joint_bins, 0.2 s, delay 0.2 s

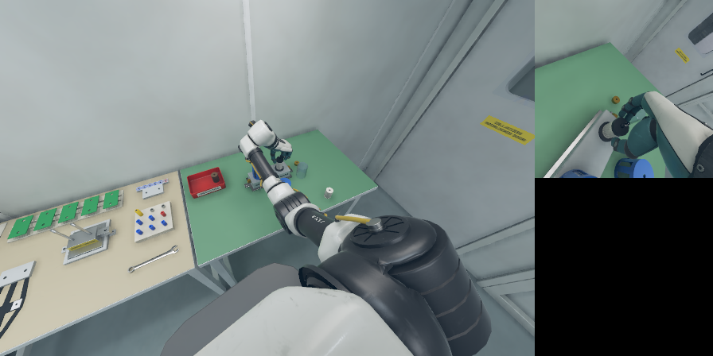R joints 35 12 66 -27 -97 80, 522 -433 117, 0 1 -100, -3 -100 0, 39, tips 16 20 125, 23 74 126, 6 74 125, -10 42 59, -22 41 54. Torso joints 453. Base. Head -34 50. Camera 56 -47 701, 53 -36 -77, -56 -83 0

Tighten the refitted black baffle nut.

110 150 154 185 153 58 106 128 128 128 128 128 128 128 128 128 128 128 129 128 128 129 128 128 128 128 128 128
